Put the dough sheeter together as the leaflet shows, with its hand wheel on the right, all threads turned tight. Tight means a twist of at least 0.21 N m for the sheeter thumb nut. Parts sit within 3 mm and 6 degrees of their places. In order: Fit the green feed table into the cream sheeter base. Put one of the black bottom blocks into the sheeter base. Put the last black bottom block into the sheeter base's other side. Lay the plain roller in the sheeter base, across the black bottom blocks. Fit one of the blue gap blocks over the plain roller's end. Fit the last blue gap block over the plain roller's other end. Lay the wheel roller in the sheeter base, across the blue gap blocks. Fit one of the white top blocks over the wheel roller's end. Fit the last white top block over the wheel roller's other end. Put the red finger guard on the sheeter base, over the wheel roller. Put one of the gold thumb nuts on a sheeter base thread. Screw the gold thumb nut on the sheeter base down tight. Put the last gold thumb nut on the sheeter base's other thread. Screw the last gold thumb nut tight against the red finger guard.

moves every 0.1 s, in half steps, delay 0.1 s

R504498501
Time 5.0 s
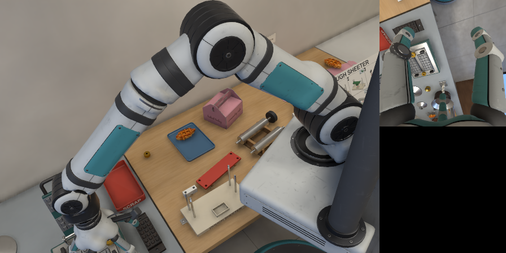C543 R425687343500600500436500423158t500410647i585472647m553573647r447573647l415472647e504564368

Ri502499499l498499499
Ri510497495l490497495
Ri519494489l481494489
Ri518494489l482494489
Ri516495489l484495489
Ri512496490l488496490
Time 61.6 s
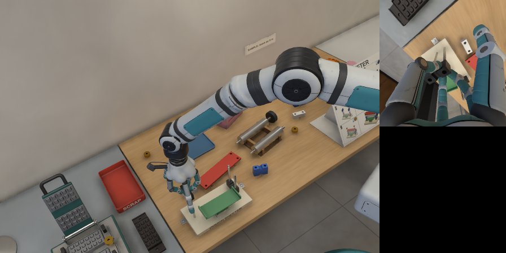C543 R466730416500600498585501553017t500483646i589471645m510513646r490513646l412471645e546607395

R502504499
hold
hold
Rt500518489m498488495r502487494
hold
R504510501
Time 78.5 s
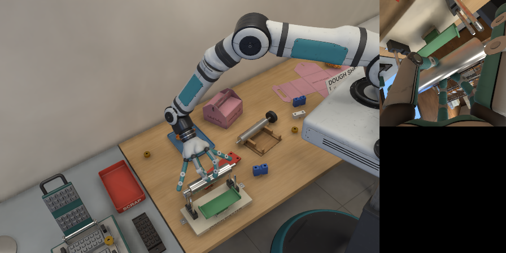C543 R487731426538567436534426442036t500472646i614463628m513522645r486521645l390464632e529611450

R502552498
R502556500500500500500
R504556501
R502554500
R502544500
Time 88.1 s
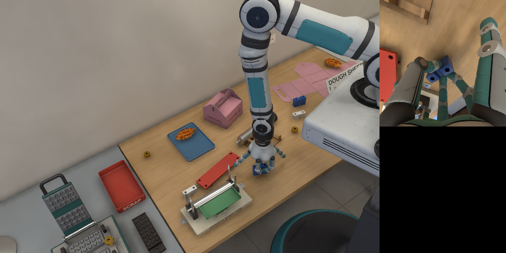C543 R539757455500600500513500401016t500482646i598468641m508513646r492513646l400467640e537592456

R474418466500522500500
R463416453500530500500
R457424450500534500500m495485492r505488494l501500500
R457434450500536500500
R446434444500542500500
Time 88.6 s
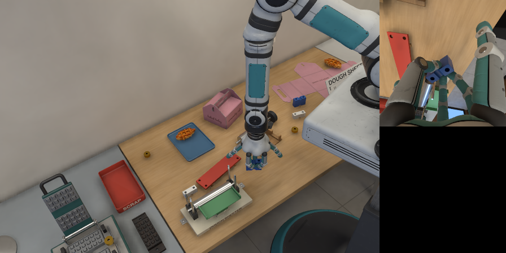C543 R529737444500600500487500401016t500482646i594470643m508512646r492513646l401468640e545573441

R430434434500546500500l504502502
R416444431500548500500l506502503
R406458433498550500500
R396474439498550502500r504488493l506502503
R391486444498550502500
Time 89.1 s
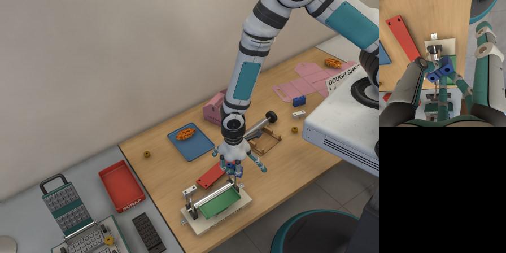C543 R505724426500600500445500417016t500482646i594470643m509512646r492513646l407470643e548568427

R388490450500550500500
R387488454500548500500
R396488460500542502500
R407490464498534502500
R426494472498520502500
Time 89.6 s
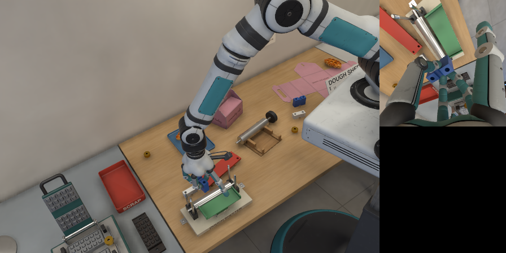C543 R476722414501600500416501445016t500482646i594470643m508512646r492513646l410470644e540579421

R445498480500508502500m496485492l501501501
R470500488
R491498496500502502500
hold
hold
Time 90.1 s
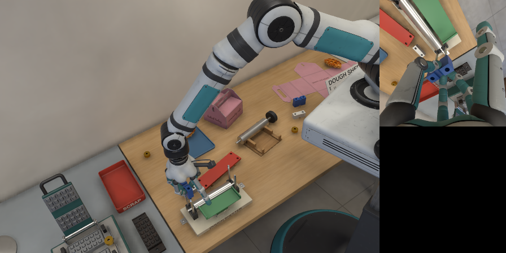C543 R468722411500600500414500449016t500482646i594470643m509512646r492513646l410471645e537584420

hold
R502502498m496484492r503488494
R502506498500500498500
R502508498
R502508500500502498500
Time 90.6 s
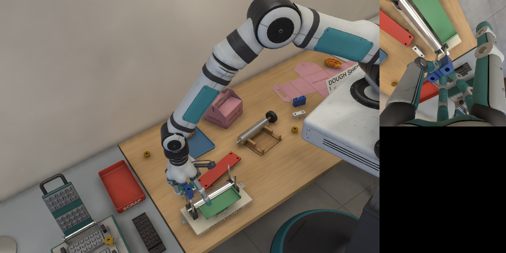C543 R468723411501600500414501449016t500482646i594470643m509512647r492513646l411471645e536585420

R502506500
R502506500
R502508498
R502508498
R504508501
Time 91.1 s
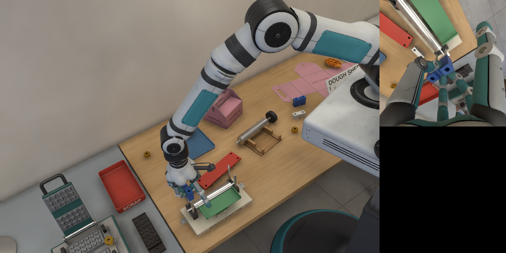C543 R467726411502600500413501450016t500482646i594470643m509512647r492513646l411471645e535588420

R504506501
R502504500t501518489m496484491r502488494
hold
hold
hold
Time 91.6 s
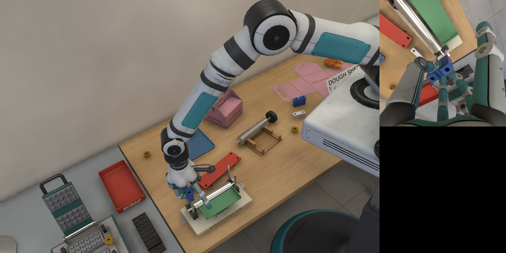C543 R467727411502600500413501450016t500482646i594470643m509512647r491512646l411471645e535589420

R504514501
R504534501
R502550498500500498500
R502556498
R502558500
R504554501
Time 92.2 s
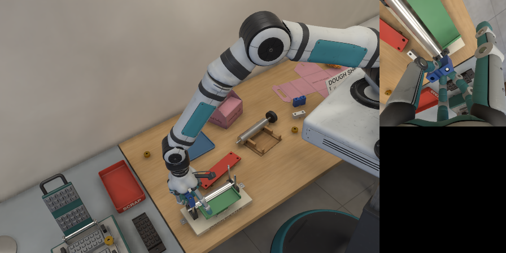C543 R467739411503600500413503450016t500482646i594470643m509512647r491512646l411471645e531599419

R504546501
R502534498
R504516501t501518489m497484491r501488494
R502502500
hold
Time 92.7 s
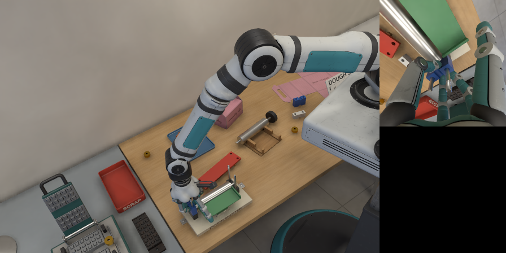C543 R467749411503600500413502450016t500482646i594470643m509512647r491512646l411471645e529605419

hold
Rt501514492m496489494r502492496
Rt500505498m499496498r500497499
Rt500499500m501500500r500501500
Rm501500500
Rm501500500r499500500
Rt500500499m501500499r499500499
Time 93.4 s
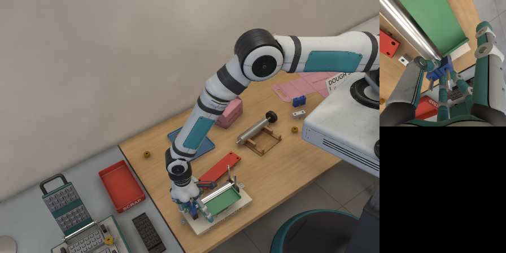C543 R467749411502600500413502450019t500479647i594470643m510513647r491514646l411471645e529605419

Rt500498499m502502499r497502499
Rt500494499i506498496m506507499r494506500l492497496
Rt500493500i511496493m506508500r494507501l487495492
Rt500496500i511496492m504506500r496505501l487495492
Rt500500501i510497492m501502501r499502501l488496492
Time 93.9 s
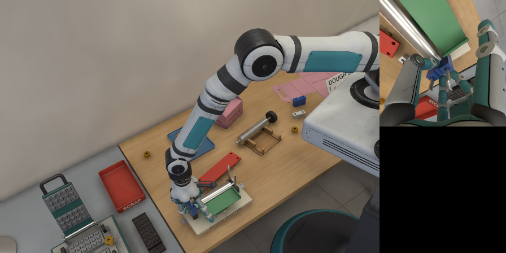C543 R467749411502600500413502450033t500473646i601467639m514519646r486519646l402468641e529605419

Rt500502500i508497493l489496491
Ri508498493l491497492
Ri506498495
Rl496499496
R504494501t500499500m501502500r499502500
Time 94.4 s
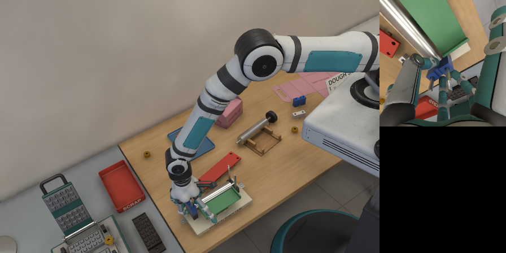C543 R467749411502600500413502450034t500475646i612464630m515520647r485520647l389464630e529605419

R504472501t500495500m503504500r497504500
R502444500m503504500r497504500
R502414498
R509404506t500499500
R535424536
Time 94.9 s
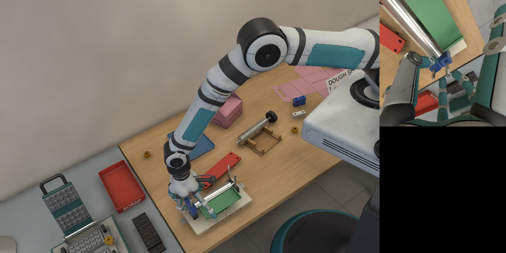C543 R467735411502600500413502450043t500470646i613463629m517524647r483524647l388463629e533592419

R563458570
R580484588
R583496591
R585504589502502500500
R585506589502506500500
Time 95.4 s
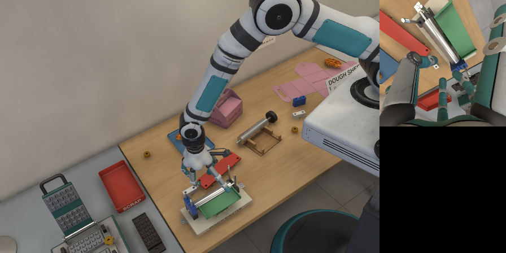C543 R485728431502600500413502450044t500470646i613463629m518524647r482524647l388463629e540578432

R585508591500514498500
R583510591500524498500
R583510591500534500500
R583512591502540500500
R583512591502544500500
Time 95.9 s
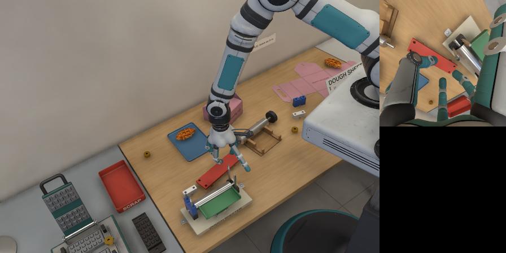C543 R507731456502600499405502470044t500470646i613463629m518524647r482524647l388463629e546574448

R583512591500544500500
R585512591500544500500
R585514591502544500500
R583514589502546500500
R581514589502546500500
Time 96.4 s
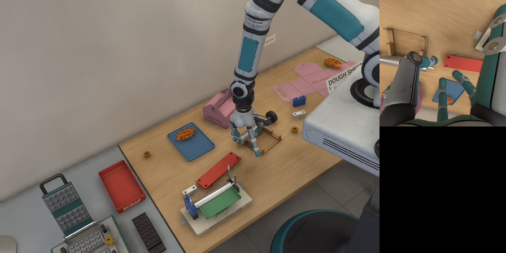C543 R529735480501600499401501511044t500470646i613463629m518524647r482524647l388463629e555574468

R583514589500544500500
R585514590500544498500
R587514590502544498500
R588514588502544500500
R586514586502544500500
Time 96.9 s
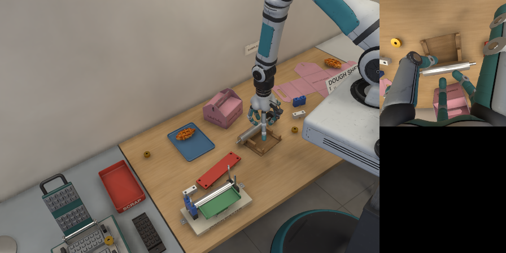C543 R552739505501600499414501550044t500470646i613463629m518524647r482524647l388463629e569578488

R586516586502544500500
R586514586502544498500
R588514588502544498500
R588514588502544500500
R586514586500544500500
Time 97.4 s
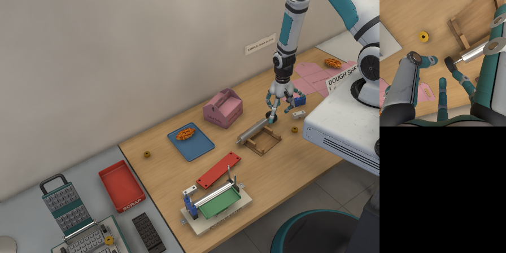C543 R575743528500600499442500581044t500470646i613463629m518524647r482524647l388463629e588584502

R586512586500542498500
R585512583502538498500
R578512578502528498500
R570510568502516500500
R554506552500508500500
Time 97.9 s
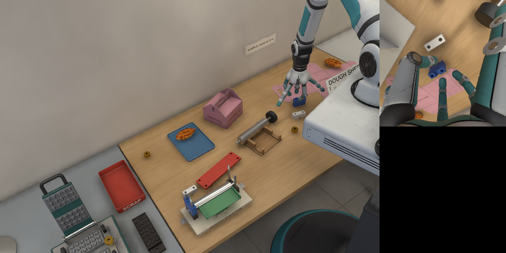C543 R597747551500600499471501596044t500470646i613463629m518524647r482524647l388463629e604592510

R538502535500504498500
R519500518
hold
R500498498502500500500
hold
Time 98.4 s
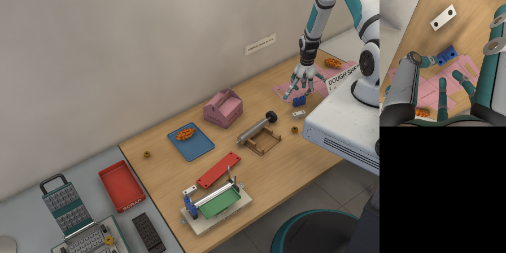C543 R604748558500600499474500596044t500470646i613463629m518524647r482524647l388463629e608595511

hold
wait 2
R499500496
R497500495
hold
hold
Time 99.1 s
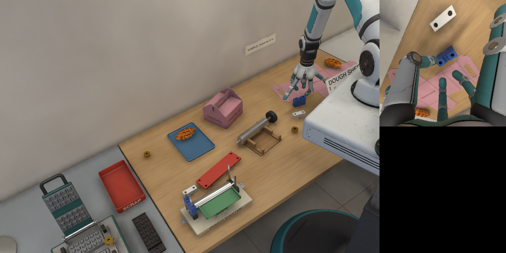C543 R603748557500600500474500597044t500470646i613463629m518524647r482524647l388463629e607595511

hold
R496526499
R492552498
R492556498
R496544499
R500524498
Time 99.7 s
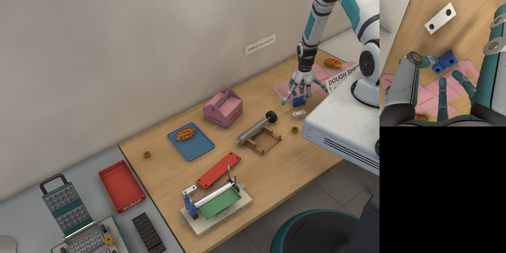C543 R602758557500600500474500597044t500470646i613463629m518524647r482524647l387463629e606604514

hold
hold
R501498496
hold
hold
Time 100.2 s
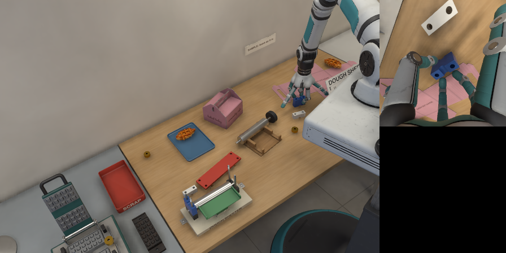C543 R602760557500600500474500597044t500470646i613463629m518524647r482524647l387463629e606605515

Rt500503500m498497500r502497500
Rt500507500m495494500r504494500
Rt500510500m494491500r506492500
Rt500511500m493490500r507490500
Rt500511500r507491499
Rt500505500m496495499r504495499
